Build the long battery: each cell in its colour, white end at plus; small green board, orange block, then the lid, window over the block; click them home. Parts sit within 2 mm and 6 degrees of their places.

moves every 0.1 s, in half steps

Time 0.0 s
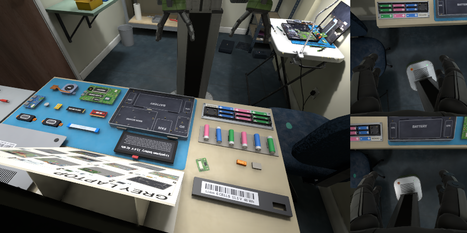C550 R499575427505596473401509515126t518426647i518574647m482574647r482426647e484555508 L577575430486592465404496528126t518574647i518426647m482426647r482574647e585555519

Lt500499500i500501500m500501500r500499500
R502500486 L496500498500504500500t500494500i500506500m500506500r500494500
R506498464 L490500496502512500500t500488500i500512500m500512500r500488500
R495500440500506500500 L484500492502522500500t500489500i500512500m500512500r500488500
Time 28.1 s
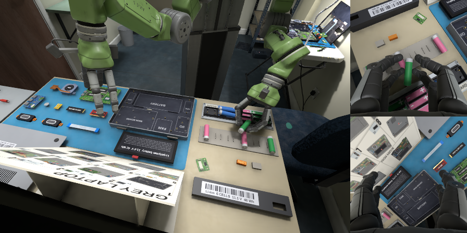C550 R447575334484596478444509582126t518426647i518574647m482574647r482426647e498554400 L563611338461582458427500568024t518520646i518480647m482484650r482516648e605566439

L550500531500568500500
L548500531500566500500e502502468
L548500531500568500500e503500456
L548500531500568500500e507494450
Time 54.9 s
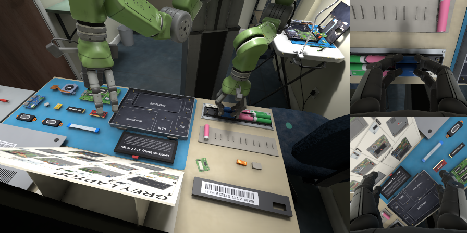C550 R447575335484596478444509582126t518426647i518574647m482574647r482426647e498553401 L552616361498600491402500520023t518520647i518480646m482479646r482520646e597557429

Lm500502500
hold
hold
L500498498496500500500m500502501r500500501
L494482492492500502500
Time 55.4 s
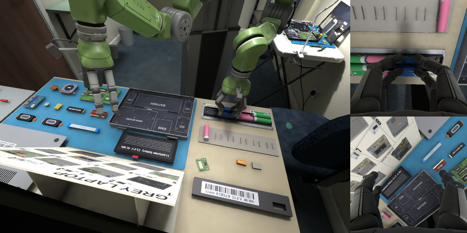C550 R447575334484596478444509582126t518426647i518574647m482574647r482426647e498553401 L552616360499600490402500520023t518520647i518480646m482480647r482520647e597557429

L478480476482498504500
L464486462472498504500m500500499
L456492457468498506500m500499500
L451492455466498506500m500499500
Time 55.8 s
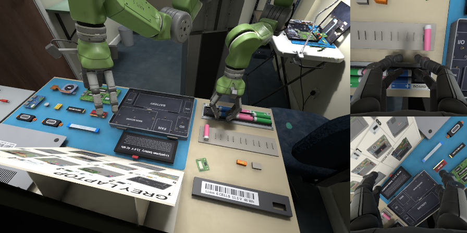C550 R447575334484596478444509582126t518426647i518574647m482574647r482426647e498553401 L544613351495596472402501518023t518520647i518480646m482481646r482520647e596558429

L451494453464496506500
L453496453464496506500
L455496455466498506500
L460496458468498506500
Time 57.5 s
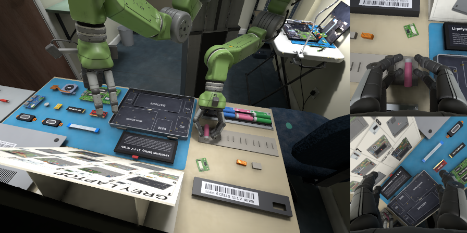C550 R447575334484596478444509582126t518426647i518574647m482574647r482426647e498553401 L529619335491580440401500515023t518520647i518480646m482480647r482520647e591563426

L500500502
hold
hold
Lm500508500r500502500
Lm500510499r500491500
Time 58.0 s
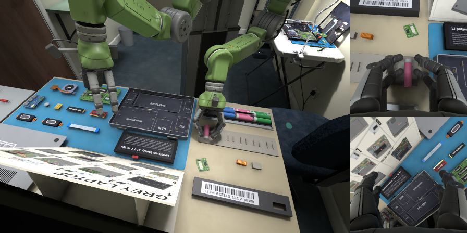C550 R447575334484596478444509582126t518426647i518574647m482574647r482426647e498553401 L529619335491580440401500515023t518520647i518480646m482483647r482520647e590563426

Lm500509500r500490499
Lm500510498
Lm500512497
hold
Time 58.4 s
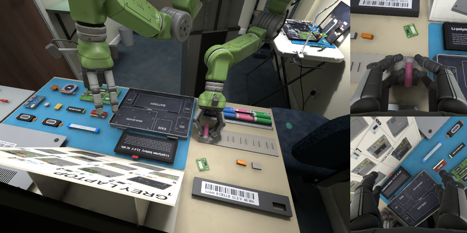C550 R447575334484596478444509582126t518426647i518574647m482574647r482426647e498553401 L529619335491580440401500515024t518520647i518480646m482487648r482517648e590563426

hold
hold
Lr500492498
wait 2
L502480502
L504460504500504500500
L518454512498520500500
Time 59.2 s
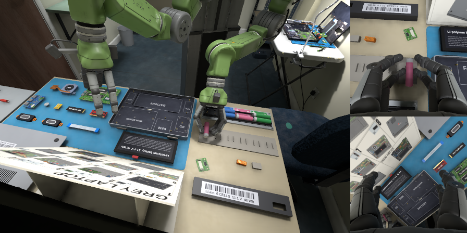C550 R447575334484596478444509582126t518426647i518574647m482574647r482426647e498553401 L530614336489580441402500518024t518520647i518480646m482488648r482518648e591562426

L538464526496538498500
L550478533492550496500
L554492535492558496500
L554500535492560494500
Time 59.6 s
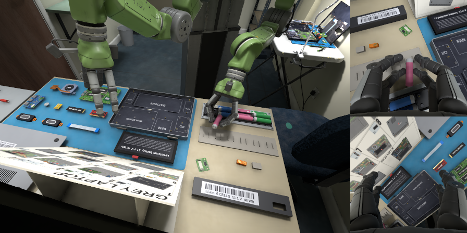C550 R447575334484596478444509582126t518426647i518574647m482574647r482426647e498553401 L540610343469578445416504554024t518520647i518480646m482488648r482518648e603563437

L552500533492560494500
L552502533492560494500
L552502533492560494500
L552500535492560494500
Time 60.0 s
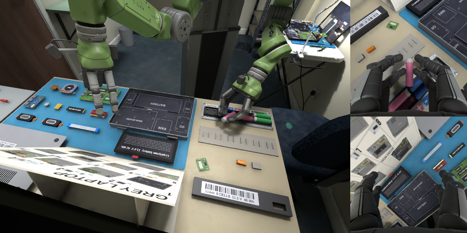C550 R447575334484596478444509582126t518426647i518574647m482574647r482426647e498553401 L550611350451577459447511584024t518520647i518480646m482488648r482518648e608563448

L552500535492562494500
L552500535492562494500
L550502533494560494500
L548502531494558494500
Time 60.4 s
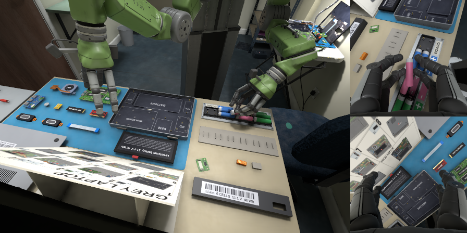C550 R447575334484596478444509582126t518426647i518574647m482574647r482426647e498553401 L561611358439576479488518598024t518520647i518480646m482488648r482518648e606562448

L544502527494554494500
L536502522496542494500
L524502518498530496500
L512500510500516498500
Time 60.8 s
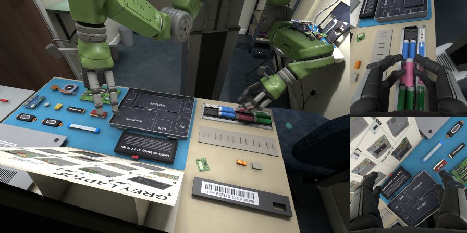C550 R447575334484596478444509582126t518426647i518574647m482574647r482426647e498553401 L567611362437577493516521596024t518520647i518480646m482488648r482518648e605562444

hold
hold
hold
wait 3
L500508502500500498500
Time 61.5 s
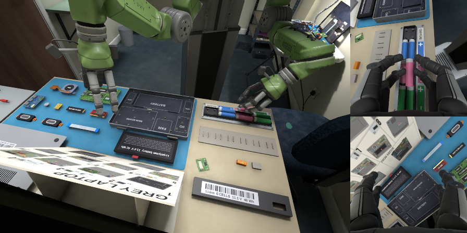C550 R447575334484596478444509582126t518426647i518574647m482574647r482426647e498553401 L567611362437578494517521596024t518520647i518480646m482488648r482518648e605562443

L500516504
L500518504
L500516504
L500510502
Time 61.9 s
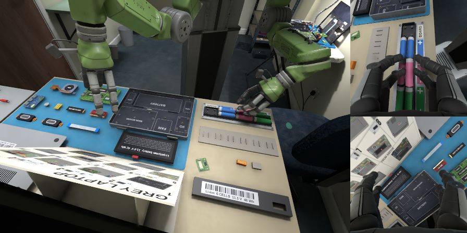C550 R447575334484596478444509582126t518426647i518574647m482574647r482426647e498553401 L567615363438578494517520596024t518520647i518480646m482488648r482518648e605563443

hold
hold
hold
Lt500502500i500499500m500492499r500503500
Lm500493499r500505500
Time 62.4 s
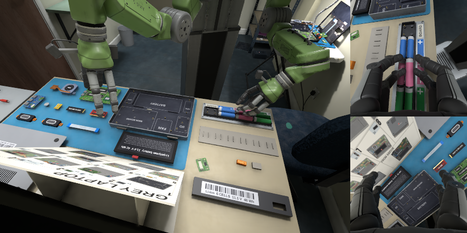C550 R447575334484596478444509582126t518426647i518574647m482574647r482426647e498553401 L567615362438578494517520596024t518520647i518480646m482487647r482518649e605563443

Lt500501500m500493499r500505500
Li500499500m500491500r500502500
Lm500488501r500499500
Lm500486503r500497500
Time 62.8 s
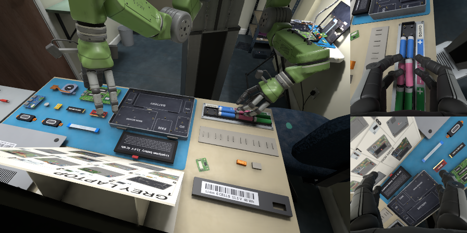C550 R447575334484596478444509582126t518426647i518574647m482574647r482426647e498553401 L567615363438578494517520596026t518521647i518479647m482481646r482522649e605563443

Lm500490503
Lm500497503
Lm500506500r500500499
Lm500508498
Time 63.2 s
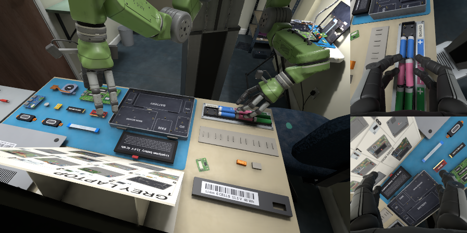C550 R447575334484596478444509582126t518426647i518574647m482574647r482426647e498553401 L567615362438578494517520596027t518521647i518479647m482472649r482520648e605563443

Lr500501499
Lm500504498r500501499
L500496502500498500500t500499500i500501500m500504499r500500499e500506502
L500480502502494498500m500504499e500502506
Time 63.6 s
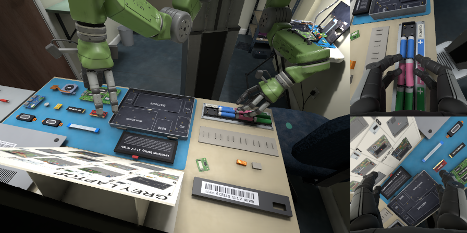C550 R447575334484596478444509582126t518426647i518574647m482574647r482426647e498553401 L567615362438578494516520597026t518521647i518479647m482478647r482520647e605563443

L502464502504488498500t500499500
L502470500510468494500m500501500
L500490500518450490500
L500500496520442488500
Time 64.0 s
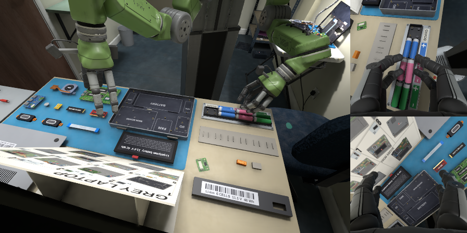C550 R447575334484596478444509582126t518426647i518574647m482574647r482426647e498553400 L567610362443581488500514599025t518520647i518480647m482480646r482520647e605562447

L502502496520440486500
L502500496520438486500
L502502496520438486500
L502502494520438486500
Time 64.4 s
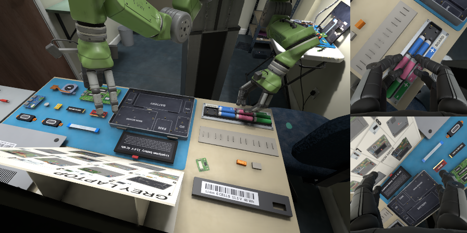C550 R447575334484596478444509582126t518426647i518574647m482574647r482426647e498553401 L568611360462590479452501588025t518520647i518480647m482480647r482520647e607560449

L500502494520438486500
L500502496520438488500
L502502494520438488500
L502500494522438486500e488492456
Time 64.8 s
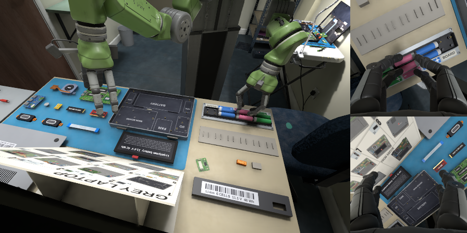C550 R447575334484596478444509582126t518426647i518574647m482574647r482426647e498553401 L569612359481596480418496557024t518520647i518480647m482480647r482520647e606557444

L502500494522440486500
L500500494518444488500
L502504496516450490500
L502510498510468494500
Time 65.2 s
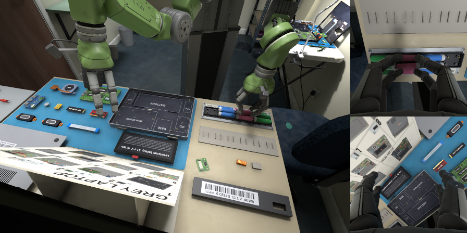C550 R447575334484596478444509582126t518426647i518574647m482574647r482426647e498553401 L569612357497599489402499519024t518520647i518480647m482480647r482520647e603555434

L500518500504488498500
L500518502502504498500
L500514502500512500500
L502520504
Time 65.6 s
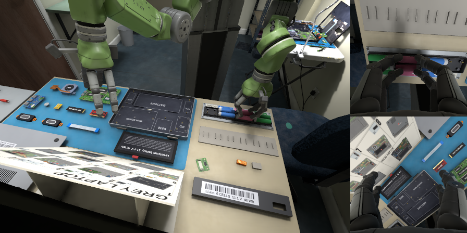C550 R447575334484596478444509582126t518426647i518574647m482574647r482426647e498553401 L569615357499600491402500518024t518520647i518480647m482481646r482520646e602555432

L502526504500504500500
Lm500499501
hold
L502516502r500501502
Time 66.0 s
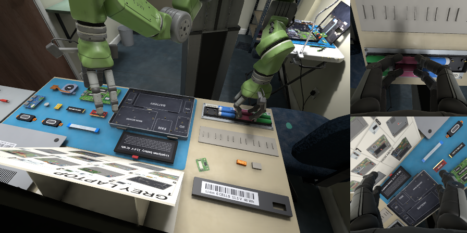C550 R447575335484596478444509582126t518426647i518574647m482574647r482426647e498553401 L569616357499600492402501519025t518520647i518480647m482481646r482519645e601555432

hold
L502514502
L504504502m500499502r500502502
L504494502
L502484502r500502502
L500478502r500501501
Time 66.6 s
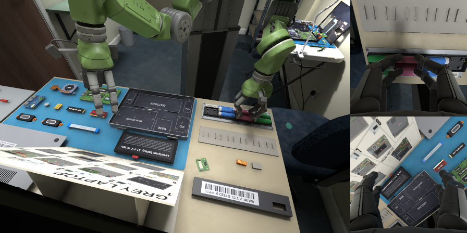C550 R447575334484596478444509582126t518426647i518574647m482574647r482426647e498553400 L569615357499600492402501519025t518520647i518480647m482480648r482521647e602555433

Lm500500499r500499499
L502494504m500501499
hold
hold
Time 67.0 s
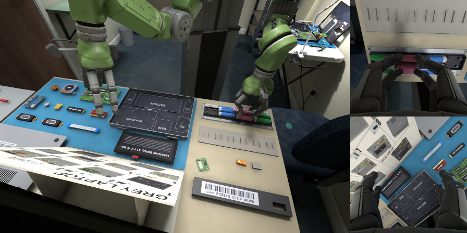C550 R447575334484596478444509582126t518426647i518574647m482574647r482426647e498553401 L569613357499600491402501519025t518520647i518480647m482480647r482520647e602554433

hold
Lt500508502i500493502m500492502r500508502
Lt500522505i500475505m500475505r500525505
Lt500539503i500458502m500457502r500543502
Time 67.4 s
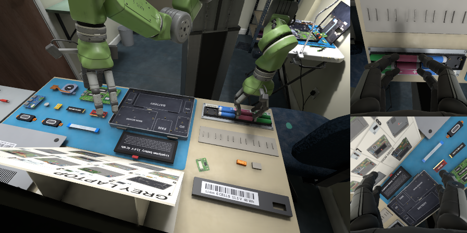C550 R447575334484596478444509582126t518426647i518574647m482574647r482426647e498553401 L569613357499600491402500519053t518535651i518465651m482465651r482534651e602554433

Lt500542499i500455498m500455498r500545498
Lt500529496i500468495m500468495r500532495
Lt500518495
hold
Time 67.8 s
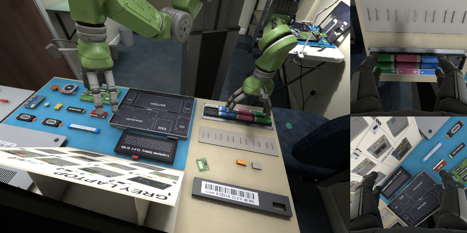C550 R447575334484596478444509582126t518426647i518574647m482574647r482426647e498553401 L569613357499600491402500519126t518572647i518427647m482427647r482573647e602554433

hold
Lt500501500
L500500500500502500500t500492501i500503500m500503500r500497500
L500500494500514500500t500486501i500509500m500509500r500491500
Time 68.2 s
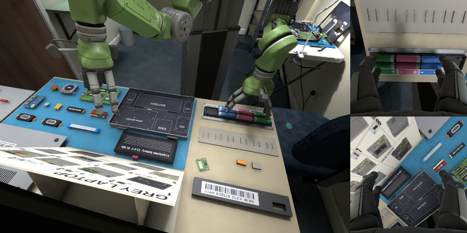C550 R447575334484596478444509582126t518426647i518574647m482574647r482426647e498553401 L569613357499600492402501521126t518570647i518428647m482428647r482572647e602554433

L502500488500528500500t500488500i500512500m500512500r500488500
L502500482502544500500t500492500i500511500m500511500r500489500
L500500474502556498500t500495500i500511500m500511500r500489500
L500500470500562498500t500495500i500511500m500511500r500489500
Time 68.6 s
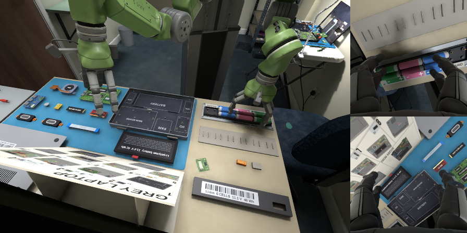C550 R447575334484596478444509582126t518426647i518574647m482574647r482426647e498553401 L569614352497600494415501553100t518558647i518443647m482443647r482557647e600555428

L500502472502562498500t500495500i500511500m500511500r500489500
L500502472502562498500t500494500i500511500m500511500r500489500
L500500470500562500500t500493499i500511495m500511495r500489495
L502500472500564500500t500492499i500511491m500511491r500489491
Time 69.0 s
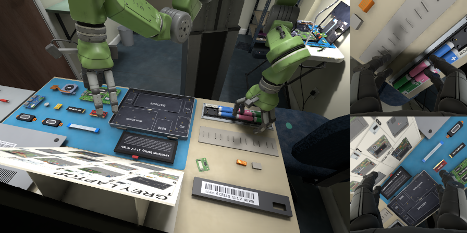C550 R447575334484596478444509582126t518426647i518574647m482574647r482426647e498553401 L568614345495600497449500586077t518550647i518457644m482457645r482542644e598555421

L502502472500564498500t500492499i500512485m500512485r500488485
L500502470502564498500t500491496i500511488m500511488r500489488
L500500470502562498500t500491492i500504493m500504493r500496493
L500500470500562498500t500491489i500504497m500504497r500496497
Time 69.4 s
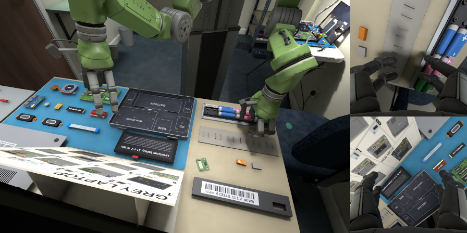C550 R447575334484596478444509582126t518426647i518574647m482574647r482426647e498553401 L568615338496600500494499600054t518539641i518469631m482469631r482531631e596555412

L500502472498564498500t500489489i500499500m500499500r500501500
L500500472498564498500t500493498i500504498m500504498r500496498
L500502472498562498500t500503502i500501500m500501500r500499500
L500500472498562500500t500501498
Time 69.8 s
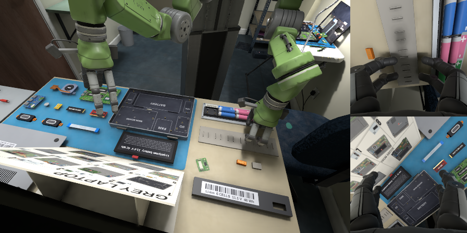C550 R447575334484596478444509582126t518426647i518574647m482574647r482426647e498553401 L568615332498600501540500592047t518534637i518471630m482471630r482529630e594554405

L500500472498564500500t500498495
L500500470498564498500t500495495
L500502470498562498500t500499499i500504499m500504499r500496499
L500502474498560498500t500499499i500501500m500501500r500499500
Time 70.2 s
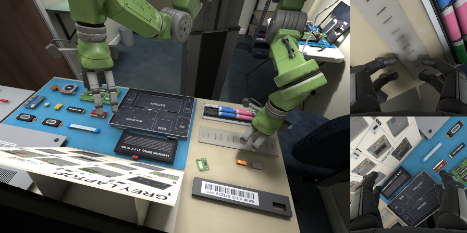C550 R447575334484596478444509582126t518426647i518574647m482574647r482426647e498553401 L568616325499600501577500564043t518530631i518472630m482472630r482528630e592553399

L500500476498556498500t500499499
L500498482498542498500m500498500r500502500
L502498490498528500500i500499500m500499500
L502500496498514500500r500501500
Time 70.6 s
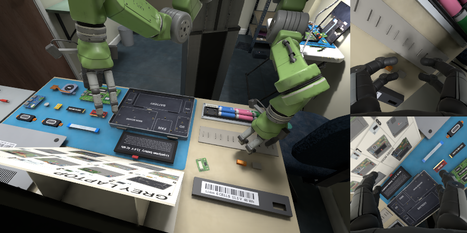C550 R447575334484596478444509582126t518426647i518574647m482574647r482426647e498553401 L568616321500600500592500540042t518529630i518472631m482471631r482529630e591552395

hold
hold
L500498504
B502496495
B507485482
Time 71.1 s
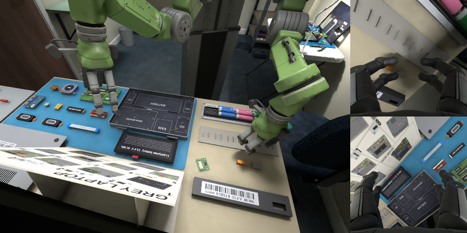C550 R447575334483596478444509583126t518426647i518574647m482574647r482426647e497553401 L567616321500600500592500539042t518529630i518471630m482471631r482529630e590552394

B512471467
B516460456
B517457453
B516462457
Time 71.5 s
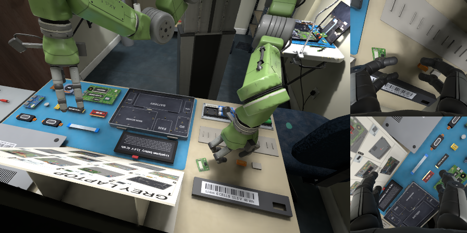C550 R421575338481596481454509589126t518426647i518574647m482574647r482426647e479553398 L539616310500600500596500528042t518529630i518471630m482471631r482529630e570552381

B511473469
B505488485
hold
hold
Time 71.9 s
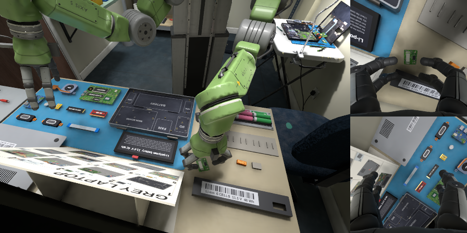C550 R407575341481596482460509591126t518426647i518574647m482574647r482426647e471553398 L523616307501600500598499522042t518529630i518471630m482471631r482529630e561553376

hold
hold
hold
hold
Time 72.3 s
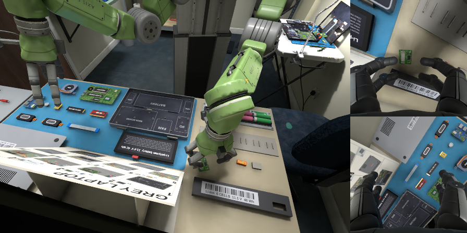C550 R409575341480596482459509591126t518426647i518574647m482574647r482426647e471553398 L525616307500600500597500522042t518529630i518471630m482471631r482529630e561552375

hold
hold
hold
hold
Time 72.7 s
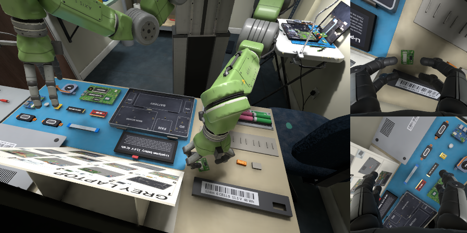C550 R409575341480596482459509591126t518426647i518574647m482574647r482426647e471553398 L525616307500600500597500522042t518529630i518471630m482471631r482529630e561552376

hold
R496502500
hold
hold
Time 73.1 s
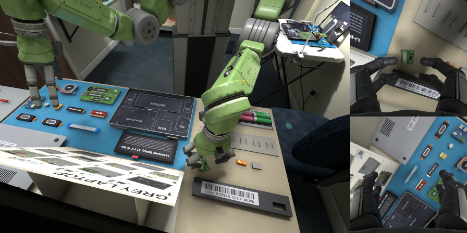C550 R408575341480596482459509591126t518426647i518574647m482574647r482426647e470553398 L525616307501600500597500522042t518529630i518471630m482471631r482529630e561552375

hold
hold
L502498502
L500508502
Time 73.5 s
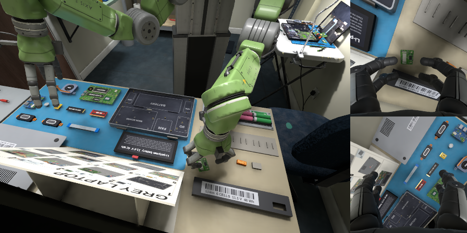C550 R409575341480596482459509591126t518426647i518574647m482574647r482426647e470553398 L525616307500600500597500522042t518529630i518471630m482471631r482529630e561552375

L496524504500502500500
L496536506
L498538504500502502500
L500536504
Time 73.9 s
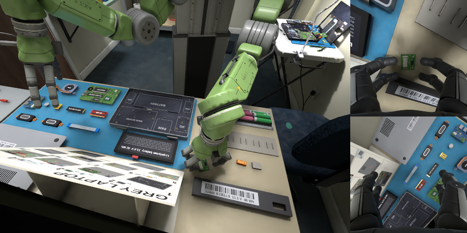C550 R408575341480596482459509591126t518426647i518574647m482574647r482426647e470553398 L524623308500600501598500521042t518529630i518471630m482471631r482529630e560553375

L502530502
L502522502
R502498502 L502508502498500500500
hold
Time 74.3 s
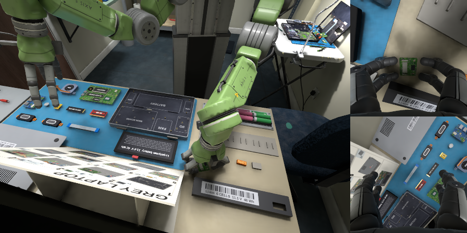C550 R408575341480596482459509591126t518426647i518574647m482574647r482426647e470553398 L524628308500600500598500521042t518529630i518471630m482471630r482529630e560554375

hold
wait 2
Lt500495500i500505500m500505500r500495500
hold
Lt500495500
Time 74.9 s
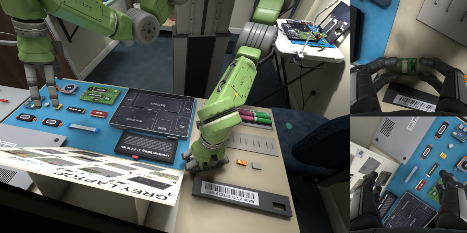C550 R408575341480596482459509591126t518426647i518574647m482574647r482426647e470553398 L524628308500600500598500521035t518526630i518474630m482474630r482526630e560555375

Li500504500m500504500r500496500
hold
Lt500498501r500497501
Lt500502500r500499500
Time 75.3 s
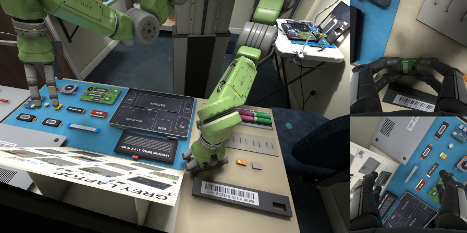C550 R408575341480596482459509591126t518426647i518574647m482574647r482426647e470553398 L524628308500600500598500521030t518523631i518477630m482477630r482523631e560555375

Lt500499499i500504498m500504498r500496498
Li500505498m500505498r500495498
hold
hold
L502478502
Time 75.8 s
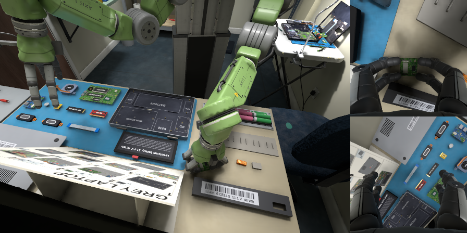C550 R408575341480596482459509591126t518426647i518574647m482574647r482426647e470553398 L524627308500600500598500521030t518524630i518478630m482478630r482523630e560555375

L502456506500504500500
L508454526500524500500
L513464548500546500500
L517482562500558500500
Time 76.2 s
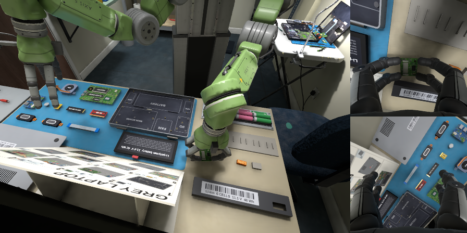C550 R408575341480596482459509591126t518426647i518574647m482574647r482426647e470553398 L525619314500600499600500498030t518524630i518478630m482478630r482523630e563556381

L517494566500562500500
L517500566502566500500
L517500566502566500500
L517502566502564498500
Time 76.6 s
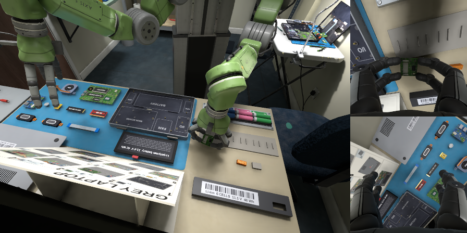C550 R408575341480596482459509591126t518426647i518574647m482574647r482426647e470553398 L529619328500600500588500452030t518524630i518478630m482478630r482523630e568560393

L517502568500564498500
L517500568500564500500
L517500566502564500500
L517500566502564500500
